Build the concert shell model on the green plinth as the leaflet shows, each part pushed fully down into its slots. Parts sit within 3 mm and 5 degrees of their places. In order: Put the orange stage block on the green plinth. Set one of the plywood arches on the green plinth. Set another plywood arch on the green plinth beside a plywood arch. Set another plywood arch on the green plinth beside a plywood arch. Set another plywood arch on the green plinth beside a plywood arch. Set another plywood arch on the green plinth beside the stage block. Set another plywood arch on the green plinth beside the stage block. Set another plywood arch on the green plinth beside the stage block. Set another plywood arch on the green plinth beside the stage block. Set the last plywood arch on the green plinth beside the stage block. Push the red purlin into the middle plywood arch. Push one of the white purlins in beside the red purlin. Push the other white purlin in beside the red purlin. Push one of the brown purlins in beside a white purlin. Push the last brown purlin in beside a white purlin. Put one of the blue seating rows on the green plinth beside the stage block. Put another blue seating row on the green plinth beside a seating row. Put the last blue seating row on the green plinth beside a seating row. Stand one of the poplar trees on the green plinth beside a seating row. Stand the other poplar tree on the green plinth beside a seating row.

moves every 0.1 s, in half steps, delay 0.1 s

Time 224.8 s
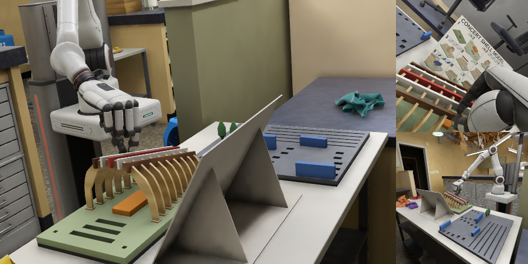C517 R441598562507597479583482446001t522551677i522583679m509565589r486561579l468559572e402475668

R501484502
R501494502i500499500
Ri500498499m500501504r500497504l502497503
Ri500498499m500498509r500497509l501499504
Rm500495509r500499507l501498508
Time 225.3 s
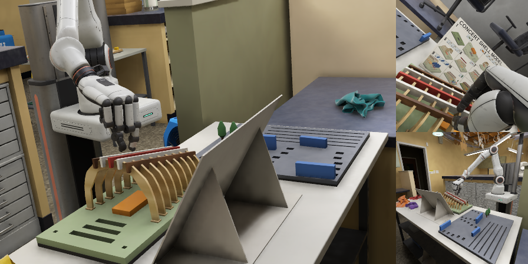C517 R442597562507597479583483447001t521551677i522583679m509564594r486558584l469557575e402475669

R500486500i500499500m499498508r500499504l501499505
R500472500m499502505r500500503l500500502
R499450503m499502505r500500503l500500502
R499436503m500500503r500500503
R500436500r500500503l501500502
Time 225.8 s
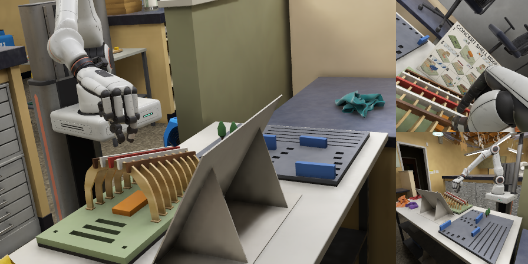C517 R442587562507597478583482447000t521551677i522582679m509563604r486558590l469556581e402473675

R500452500m500499501r500500503l501500502
R501474502r500500502l501500502
R501490502m500500501r500499502
Rl500499502
hold
hold
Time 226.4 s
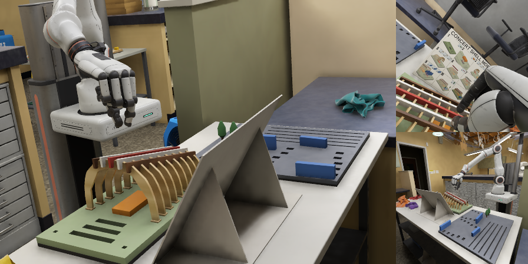C517 R442580562507597479583483446000t521551677i522582679m509562605r486557594l469555585e402473679

Rl501500500 B501494500
B504481500
B507466500
B509454501
B510447501
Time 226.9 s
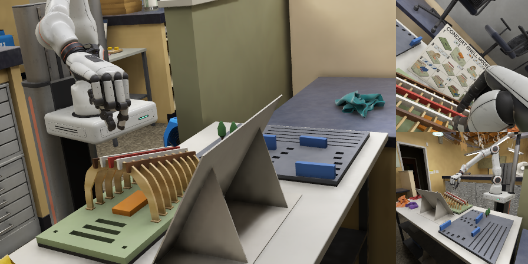C517 R435580550506597478583483447000t521551677i522582679m509562605r486557594l470555585e395473667

R497500499 B510446500
B510449500
B509457501
B506470501
B503484500
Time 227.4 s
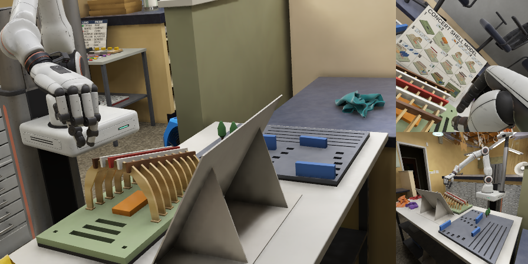C517 R423580527507598479583483447000t521551677i522582679m509562605r486557594l470555585e383473645

hold
hold
hold
hold
hold
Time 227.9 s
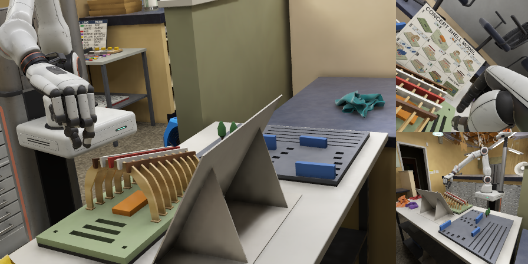C517 R422580527507597479583483447000t521551677i522582679m509562605r486557594l470555585e382473644

hold
R501498502
R511488509t500494500i499505500
R526480517502500499500t500489500i499511500
R553484534504500501500t500484500i499516500
R574494548504500501500t500483500i499518500
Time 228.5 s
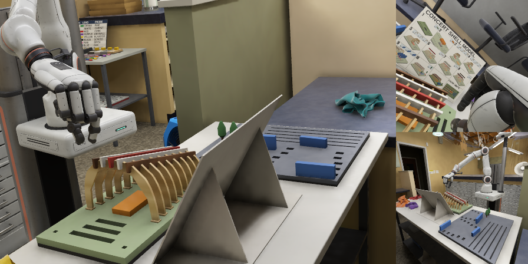C517 R428577531507598480583484446015t521541677i522592678m509562606r486557594l470555585e382472648

R587502557504500501500t500482500i499518500
R592504559506500498500t500482500i500517500
R593508561506500498500t500482500i500517500
R592508559506500498500t500484500i500516500
R590510560506500498500
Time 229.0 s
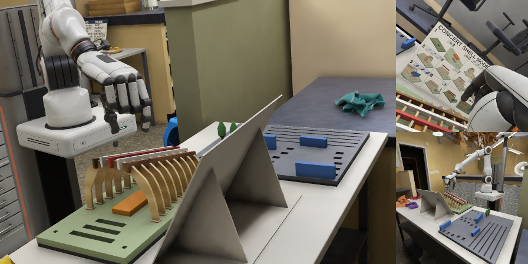C517 R454579546506599485582487445058t521512677i521621679m509562605r486557594l470555585e383472653

R589512558506500498500
R591512557506500498500
R592512559506500498500t500499500
R589512558506500498500
R590512560506500498500
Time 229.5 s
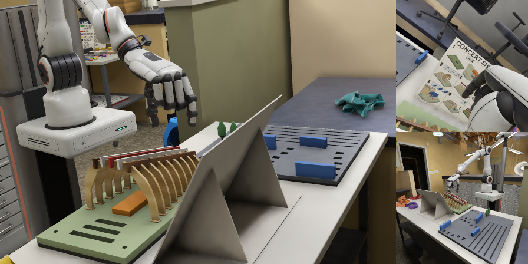C517 R479583562506599491582490444066t521507677i521625678m509562605r486557594l470555585e387472651

R590514560506500498500
R591512557505500496500
R589514558506500498500
R592514559506500498500
R591516557505500496500
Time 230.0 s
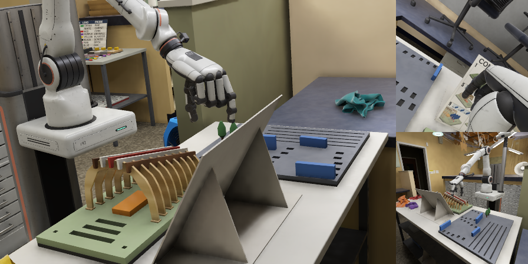C517 R505588578506600496582493443066t521507677i521625678m509562605r486557594l470555585e398474646

R589516558505500496500
R589518558506500498500
R589520558506500498500
R586522555505500496500
R586522555507500496500
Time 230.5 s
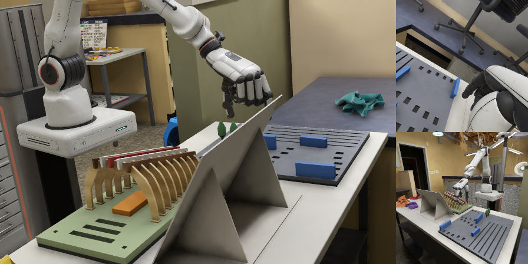C517 R531593594507600501582495443066t521507677i521625678m509562605r486557594l470555585e414479644

R586522555508500498500
R588524554506502498500
R586528553505502496500
R583530551505500496500
R583534550505500496500
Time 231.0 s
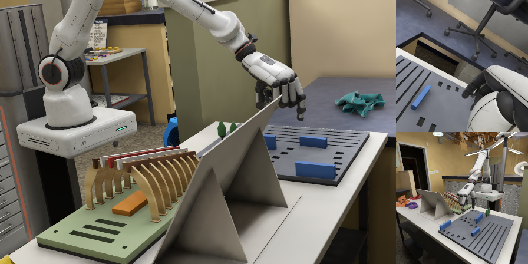C517 R556601610507600506581498442066t521507677i521625678m509562605r486557594l470555585e433490644

R583540550505500496500
R573550544506502498500
R562554537505502496500
R541552523
R519540509503500497500
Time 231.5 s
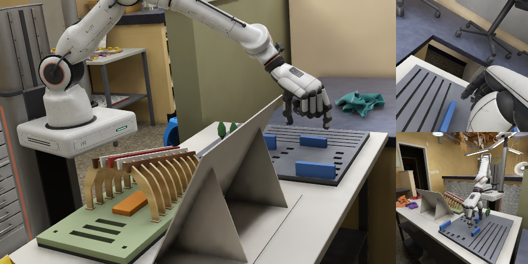C517 R575615622507599511581501442066t521507677i521625678m509562605r486557594l470555585e449505646

R504520501
hold
hold
R497498497
hold
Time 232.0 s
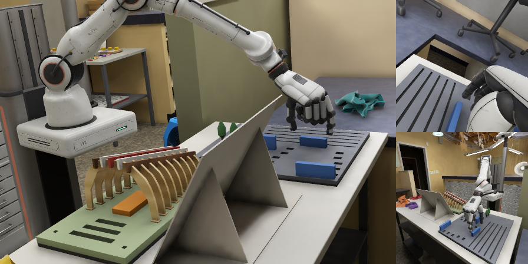C517 R576618622508599512581500442066t521507677i521625678m509562605r486557594l470555585e450506646

R497500497
R494498495
hold
hold
hold
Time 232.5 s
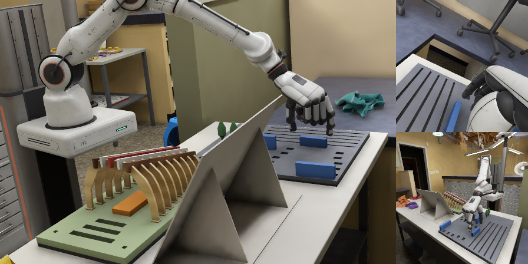C517 R575618622508599512581500442066t521507677i521625678m509562605r486557594l470555585e450506646

R502508499499500498500
R506518498499500496500
R504524499
R502522499
R498520501
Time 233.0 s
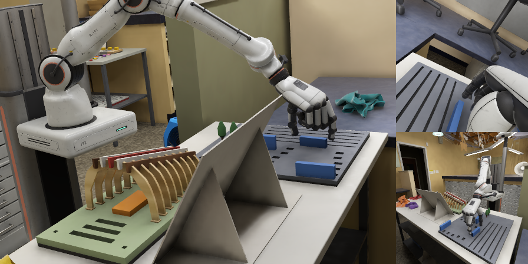C517 R577623622509599512581499442066t521507677i521625678m509562605r486557594l470555585e452509645

R498516501
R497506499
hold
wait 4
R497496503
hold
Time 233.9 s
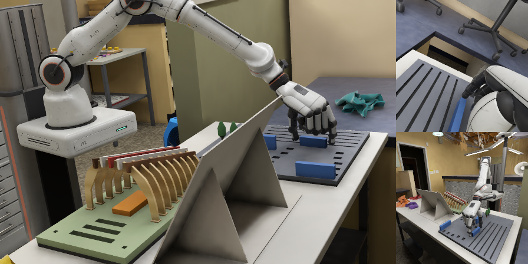C517 R577625622510599511581499442066t521507677i521625678m509562605r486557594l470555585e453510645

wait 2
Rt500504500i500497500
hold
Rt500504500
Rt500504500i500497500
Rt500504500
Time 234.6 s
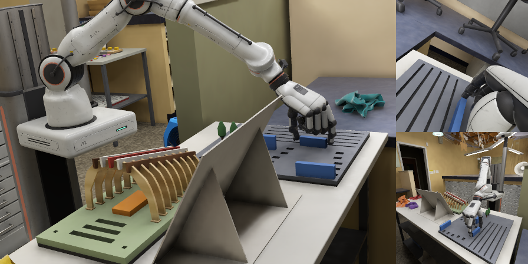C517 R577625622510599511581499442059t521512677i521622678m509562605r486557594l470555585e453510645

Rt500504500i500497500
Rt500504500i500497500
Rt500504500i500497500
Rt500499500i500501500
Rt500505500i500495500m500500498r500500498l500500499
Rt501512499i501488499m500499495r500500496l500500496
Rt501518499i502483499r500500496l501501496
Rm500500495r500500496l501501496
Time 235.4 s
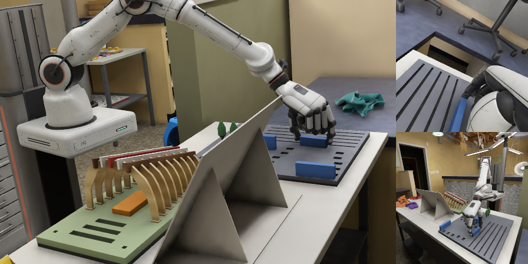C517 R577625622510599511581499442052t522517677i521618678m509562602r486557591l470556582e453510645

Rt500519498i501482498m500500495r500500496l501501496
R498490501r500500496
R498478501t501519498m500500496r500501496l500501497
R487464493m500500496r500501496l500501497
R466454479
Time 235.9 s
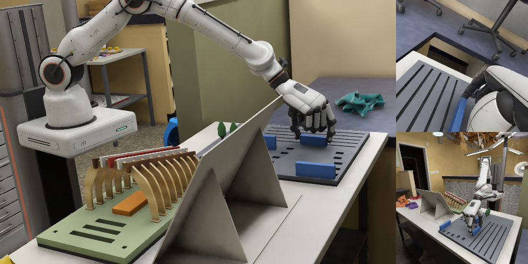C517 R577622622510599511581499442051t521517677i521618678m509562595r486557585l470557576e451507645

R445448465m500501496r500501496l500501497
R427448456501498497500
R417452450
R412454448502500499500m500501498r499502499l500501499
R412456448504498501500
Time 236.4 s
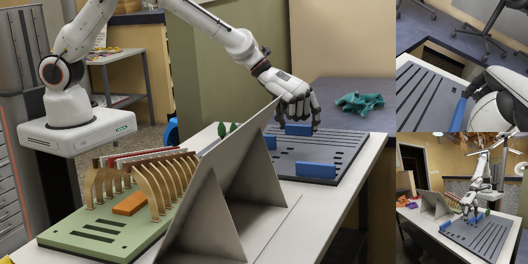C517 R559609611512599511582497442052t521517677i521618678m509563590r486558581l469559573e435492642

R413456450
R411454450502498499500r500502499
R412454452
R411454450
R411454450503498501500
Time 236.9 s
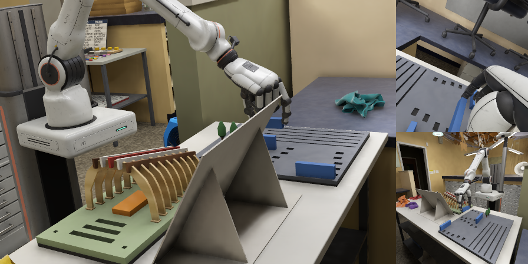C517 R536597598513598513582496443052t521517677i521618678m509564589r486561580l469559572e416480641

R410456448504498499500
R412458448
R412460446503498501500
R411462442503498501500
R411466438502498499500
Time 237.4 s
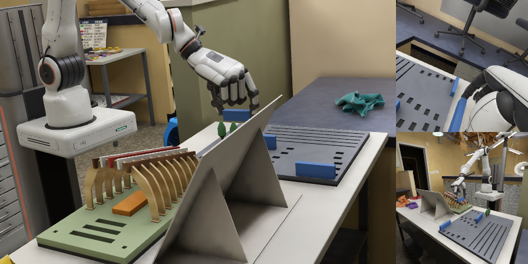C517 R512586584515598515583496444052t521517677i521618678m509564589r486561580l469559572e399475644

R415470437
R416474434502498499500
R417478430
R420482425
R422484424502498499500
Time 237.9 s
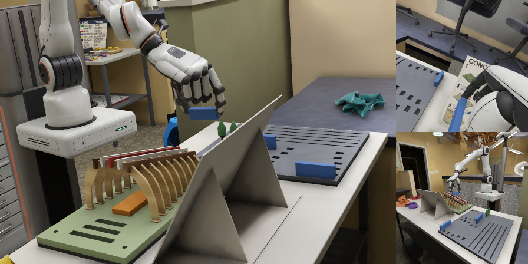C517 R489579566517597516583495445052t521517677i521618678m509564589r486561580l469559572e392474643

R421486422
R421490422
R424492423502500499500
R425494421
R425498421502498499500
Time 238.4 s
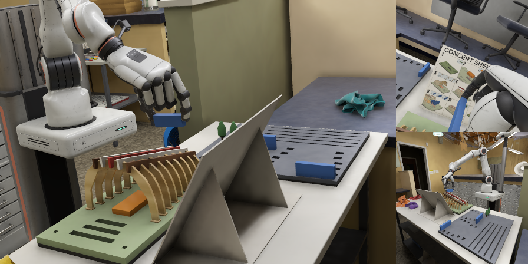C517 R468576545518597517584494445052t521517677i521618678m509564589r486561580l469559572e390475634

R423504421
R424508423
R425514427502500499500
R427526433501500497500
R426544444
